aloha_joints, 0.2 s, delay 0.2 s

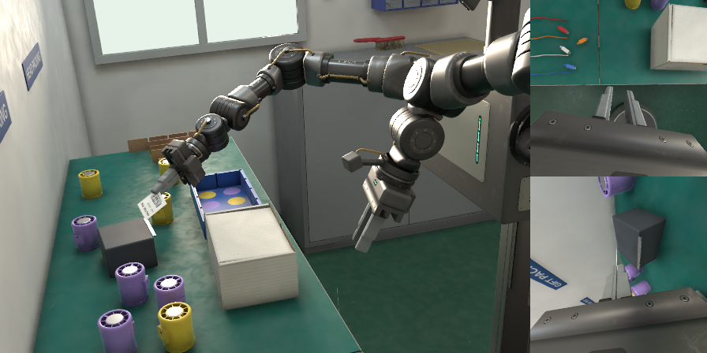R joints 98 41 -117 82 -5 -2 17, 775 -221 146, 74 53 -42, -40 -15 -90, 0. L joints 140 39 -123 142 -60 -1 -4, 446 238 191, 41 -9 -91, -21 -98 0, 22. Torso joints 628. Base. Camera 775 1085 697, -18 -91 -39, -97 22 -7
[2.437, 0.673, -2.142, 2.471, -1.042, -0.013, -0.061, 0.20, 1.713, 0.709, -2.042, 1.436, -0.080, -0.036, 0.302, 0.00, 0.628, 0.000, 0.000, 0.000]

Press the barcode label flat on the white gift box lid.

[2.432, 0.666, -2.145, 2.457, -1.032, -0.012, -0.071, 0.20, 1.715, 0.714, -2.042, 1.455, -0.082, -0.050, 0.302, 0.00, 0.627, 0.000, 0.000, 0.000]
